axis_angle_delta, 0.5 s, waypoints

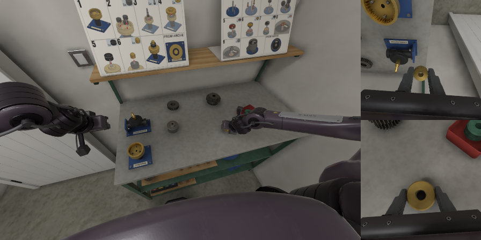R 494 -395 890, 52 -21 -83, -37 -93 0, 56. L 488 243 1080, 52 1 -85, 1 100 2, 28. Base. Head -12 51. Camera 130 -17 1497, 61 -13 -78, -21 -98 0

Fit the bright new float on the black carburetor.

right position: 1.5 6.3 6.9; rotation: 0.03 -0.02 1.00 6.1; gripper: 5.0
left position: -0.1 0.0 0.0; rotation: 0.63 -0.77 0.10 0.1; gripper: 1.6
base: 0.0 0.0 0.0
head: 0.1 0.0
